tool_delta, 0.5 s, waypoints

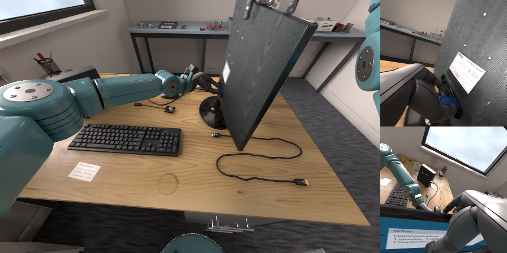R 187 57 415, -17 97 -17, -83 -5 55, 49, tips 15 3 124, 16 91 125, 6 43 74. L 110 294 464, 88 48 -5, -5 -1 -100, 20, tips 16 -24 123, 15 -75 125, 6 -44 74. Base. Camera 443, 0 75 66, 100 0 0

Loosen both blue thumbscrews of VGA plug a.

R494499516505503502499t500500500i500500500m500499502 L487501508500500500504t499504501i500500500m500500500 B500500500
